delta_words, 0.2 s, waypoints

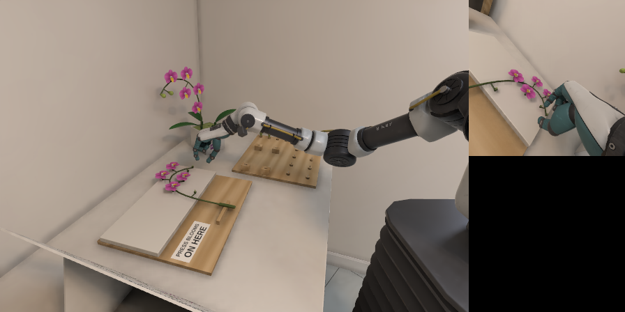R -103 440 823, -27 96 1, -96 -27 -6, 13, tips 15 27 124, 16 66 125, 6 44 74, -10 40 66, -21 39 59. Base. Camera 1333, 1 46 89, 100 -2 0

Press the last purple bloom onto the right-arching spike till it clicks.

R right 0 tipaway 0t500500500i500500500m500500500r500500500l500500500 B500500500
